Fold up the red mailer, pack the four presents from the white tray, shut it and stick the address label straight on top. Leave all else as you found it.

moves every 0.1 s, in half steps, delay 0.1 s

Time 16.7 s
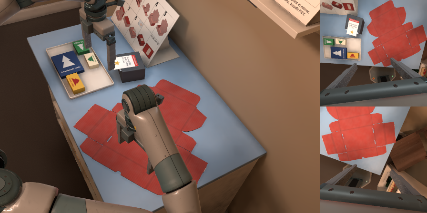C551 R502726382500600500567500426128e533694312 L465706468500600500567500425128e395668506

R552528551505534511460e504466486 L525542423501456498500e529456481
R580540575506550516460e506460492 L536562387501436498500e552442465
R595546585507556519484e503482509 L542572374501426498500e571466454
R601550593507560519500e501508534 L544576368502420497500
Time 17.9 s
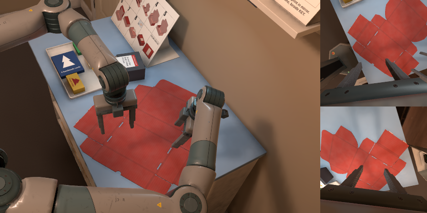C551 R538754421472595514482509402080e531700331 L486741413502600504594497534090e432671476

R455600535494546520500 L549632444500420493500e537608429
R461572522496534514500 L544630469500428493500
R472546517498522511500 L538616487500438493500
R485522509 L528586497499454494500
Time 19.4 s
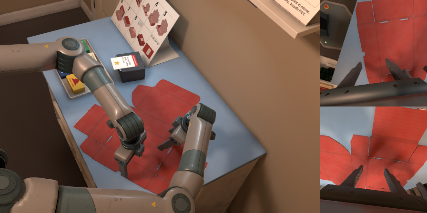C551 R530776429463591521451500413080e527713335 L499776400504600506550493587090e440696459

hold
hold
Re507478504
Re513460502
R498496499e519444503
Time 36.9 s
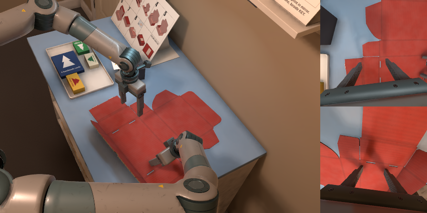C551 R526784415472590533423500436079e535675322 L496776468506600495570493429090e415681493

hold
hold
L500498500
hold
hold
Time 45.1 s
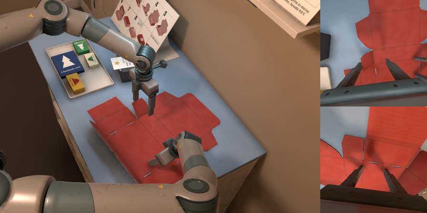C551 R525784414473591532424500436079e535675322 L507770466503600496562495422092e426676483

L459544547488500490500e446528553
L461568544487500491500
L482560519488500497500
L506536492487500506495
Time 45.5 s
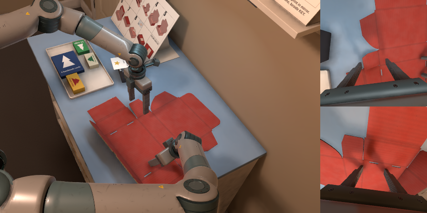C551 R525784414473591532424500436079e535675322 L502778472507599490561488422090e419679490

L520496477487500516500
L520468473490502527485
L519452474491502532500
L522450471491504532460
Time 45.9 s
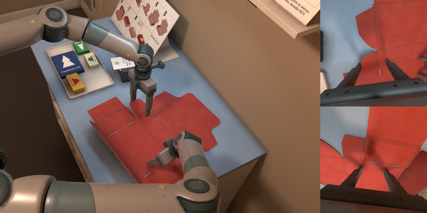C551 R525784414473591532424500436079e535675322 L504778470496599484562489423087e424685484

L520464470495504526465
L512482482502502518460
L503494492507502512460
hold
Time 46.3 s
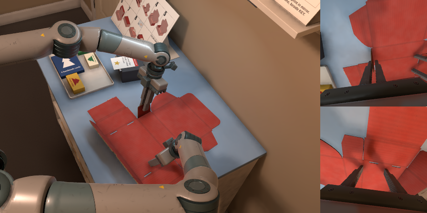C551 R525784414473591532423500436079e535675322 L508772466481597482562497422003e437686467

hold
hold
R493512496502500501465
R495486478507500512500
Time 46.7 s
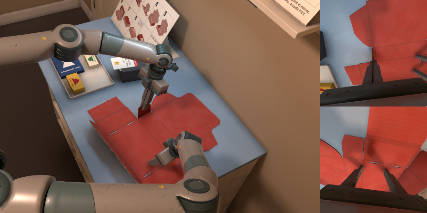C551 R525784414473591532423500436079e535675322 L508772466480597484562500421002e439687464

R500460460513502520500 L500500500501498498500
R513448458516502523500 L497498498507498493500
R523450462516502520500 L490496493512500486500
R527464470512502518500 L486496493513500480500
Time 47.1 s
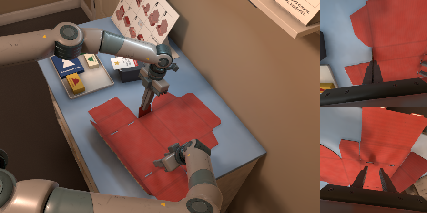C551 R527778408464585539423496436044e535677312 L508772466481597486562501422002e439686465

R529472474512502515500 L484496495514500478500
R539476470512502518500 L484496492518500476500
R554476462514504522500 L482494488524500471500
R571474454517504525500 L478494486529500464500
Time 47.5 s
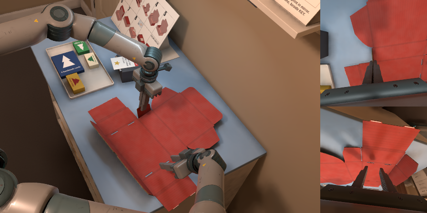C551 R533774403456578545423493437044e533681303 L506771464495600496562500422002e430678478

R581472453519504529500e496542499 L475496483531500461500e464432541
R583478461521504530500e497550527 L473498482532502459500
R573496488520504528500e501560563 L473500482530502462500
R562514515518504524500 L477502485527502467500
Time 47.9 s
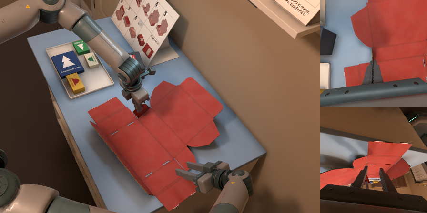C551 R547770395445563554423486438044e532688301 L502770462519597515563500422002e423666486

R548522529514504519500 L478504486525502469500
R528516523508502513500 L478506486528502466500
L475508483531500461500
L474512481535500458500
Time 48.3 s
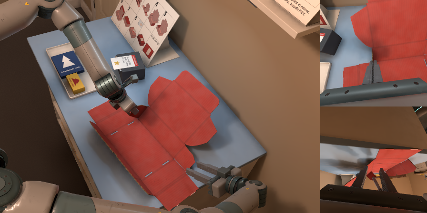C551 R555773399439552560424483438044e532699315 L499771459539587531562500422002e422662486

L477512480531500461500
L486508486521500476500
L494506494509500489500
hold
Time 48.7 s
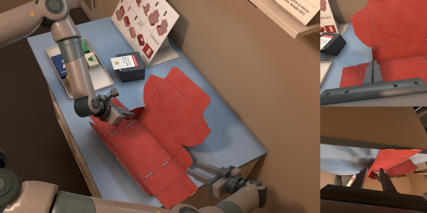C551 R555773399439552560424482438044e531700316 L496772456556571544562499422002e425671484

hold
hold
R512498508 L499502502
R518498519
R494502542
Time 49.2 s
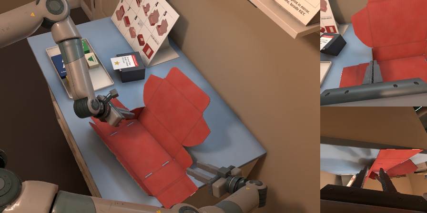C551 R556773399439552560424482438044e531700318 L496772456555571544562500422002e425671484

R459508562496500502500
R433512573488500514500
R422512578479500524500
R421512580473500533500
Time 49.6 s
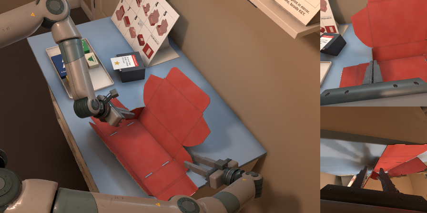C551 R552774408438552558424479438044e531702324 L496772456555571544562500422002e425671484

R423512576472500534500
R435508562477500528500
R451506545482502519460
R472502525491502511460
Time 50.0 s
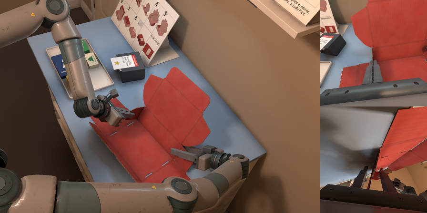C551 R539777421428547550431455443044e528707339 L496772456556571544562500422002e425671484

R486500510497500505463
hold
L500502500499502502528
R494496501
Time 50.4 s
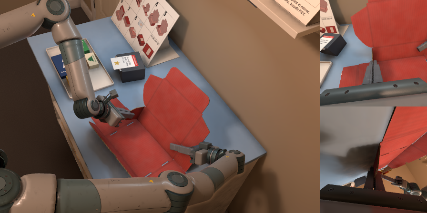C551 R537777424426546549433449446003e526708344 L496772456556570545563500422002e425671484

hold
L499498502500500500500
R497496498503500495500 L497498501
R493496496512500486500e513480463 L494500498498498503500
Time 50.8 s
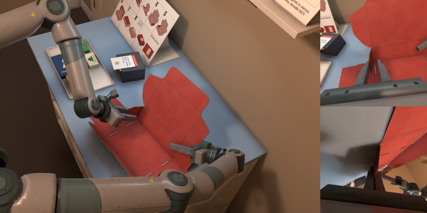C551 R536777425425546548433449446003e526708344 L496773456555571544562500421030e425671484

R490494493522500474500 L489502495493498507500
R487492491529500464500 L487506491491496511500
R484492487535500458500 L483512489488498514500
R484494487537500455500 L483516486487500516500
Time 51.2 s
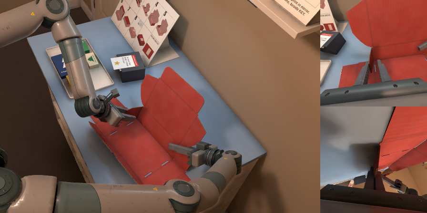C551 R535777424431549553428463442003e530703332 L495773456552574542563500422030e425671484

R483494486538500453500 L482518488487500516500
R485494490530498462500 L492518468491500511500
L508514438494500506500
L526510428
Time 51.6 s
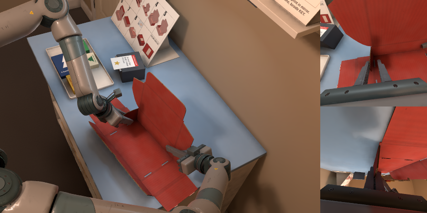C551 R533776422445553564422495437003e531700313 L492776453546581537563500423030e425670484

R498498499502500497500 L540504443
L547500469
R497498501 L549496487
L547496498
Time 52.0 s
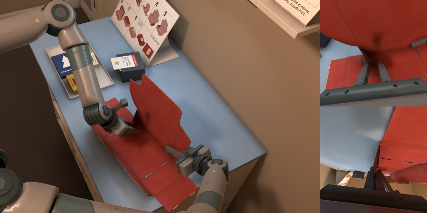C551 R533776421446553565423499437003e531700312 L499778443544582536563500423030e431673477

L544498505
L532498507
L517498504
L496474492497500505500
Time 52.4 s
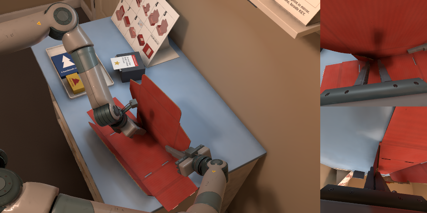C551 R533776421447553566422499437003e531700311 L506778443544582536563500423030e434674474

L473440480490500512470e494444506
L428420481478500526500
L378422496465500542500
L340444502457500553500
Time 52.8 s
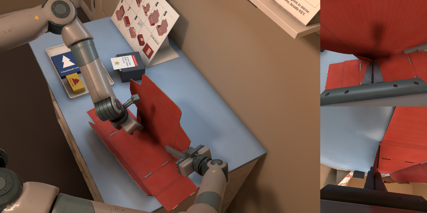C551 R533776421446553566422499437003e531700311 L503770441539587532563500423000e432666475

L327462493454500556500
L325478478456500552500
L323486470462500547500
L339508475472500534500
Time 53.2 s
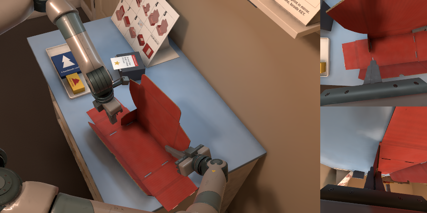C551 R533776422446553565423499437003e531700312 L475763440510599508563500423000e417657490

L367538487484500521500e447530544
L412566499500500500500e477534521
L452584504518500481500e513530494
L487584508530500465500
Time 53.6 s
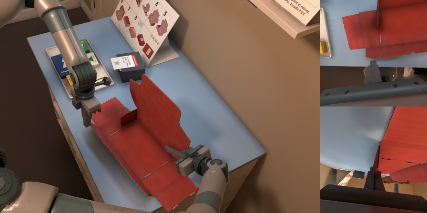C551 R533776421447553566422500437003e531700311 L454766437496600496563499423000e407661498

L512572515537500455500
L524550518533500457500
L522526514522500471500
hold
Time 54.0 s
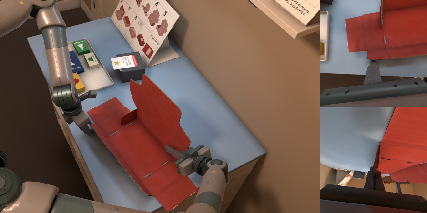C551 R533776421447553566422499437003e531700311 L452781440519597516563500423000e413670495

L502500504503500495500
hold
hold
L514494519
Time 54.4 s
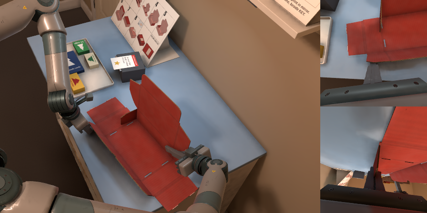C551 R533776421446553565422500437003e531700312 L454782440525595520563500422000e414673494

L533486536
L550476545
L557472538
L565470521e514464486
